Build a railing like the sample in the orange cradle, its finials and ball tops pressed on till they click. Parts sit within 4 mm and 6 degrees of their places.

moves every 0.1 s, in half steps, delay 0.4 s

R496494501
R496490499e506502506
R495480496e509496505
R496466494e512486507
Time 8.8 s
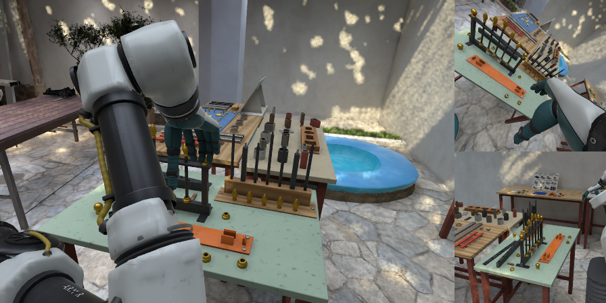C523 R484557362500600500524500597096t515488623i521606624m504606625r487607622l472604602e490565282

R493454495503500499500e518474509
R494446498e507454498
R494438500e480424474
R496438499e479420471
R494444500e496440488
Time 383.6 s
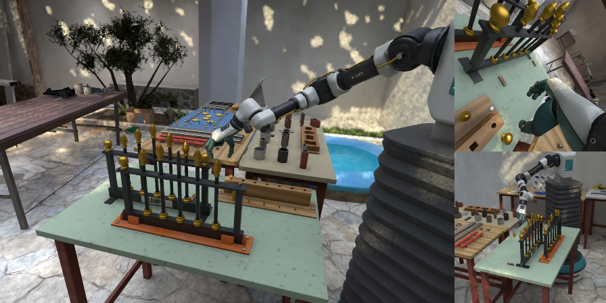C523 R499610501498598519400500491056t515512624i524582625m506583625r490540566l479539560e600540514

R526544527
R516528514500498500500
R507514505
R504508501
hold
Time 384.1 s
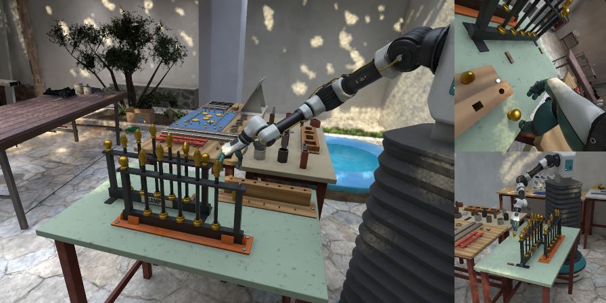C523 R509630515498598520401500487056t515512624i524582625m506583625r490540566l479539560e607547513

hold
hold
hold
hold
hold
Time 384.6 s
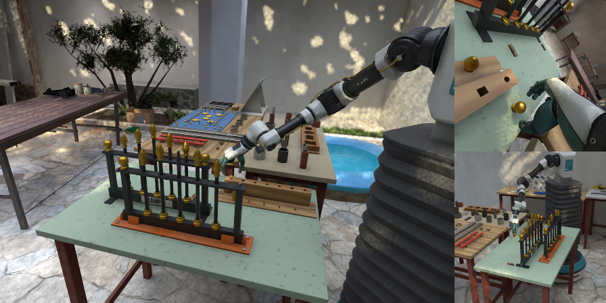C523 R512635518498598520401500486056t515512624i524582625m506582625r490540566l479539560e608550511

hold
R499496496
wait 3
R499504496t500505500i500495500m500495500
R498514495502498501500
R498522493t500505500i500495500m500495500
R499526496t500504500i500495500m501495500
R499522496t500504500i500495500m501495500
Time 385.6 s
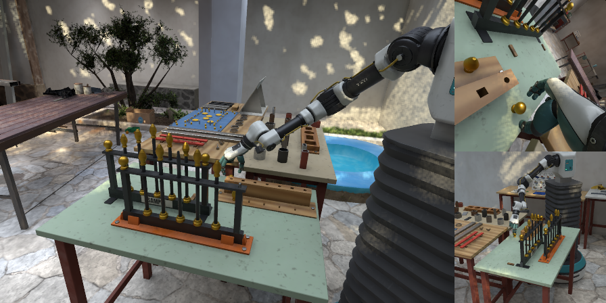C523 R511635518497598520401500486056t515512624i524582625m506583625r490540566l479539560e608550511

R501514496i500495500m500495500
R501506496t500503500i500495500m500495500
Rt500503500i500495500m500495500
Rt500503500i500495500m500495500
Rt500504500i500495500m500495500
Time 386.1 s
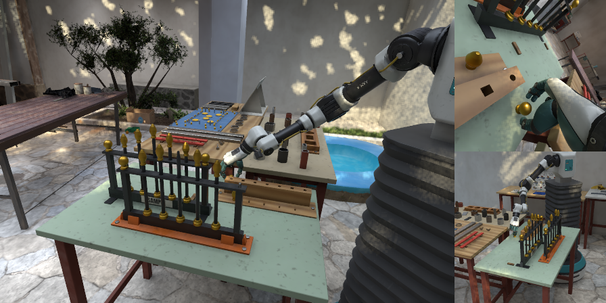C523 R510640517497598520401500485042t515518624i524574625m507575625r490540566l479539560e607556506

Rt500504500i500495500m500495500
Rt500504500i500495500m500495500
Rt500501500i500495500m500499500
R503496499t501507499i499497499m500496499
Rt502521494i498491496m499490495r500501498l501501498
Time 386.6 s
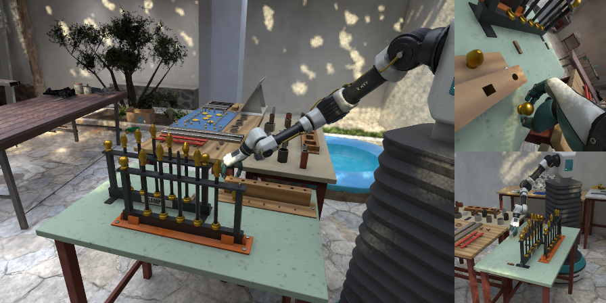C523 R510642517497598520401500485030t515522624i524567625m506567625r490540566l479539560e607557504

Rt503532489i497486494m499485493r500500497l501500497
R501492498t502525492i498488496m499488495
R501474498t502525492m500488495r500500497l501500497
R499454497r500500497
R495440492i498488496m500487495l500500497
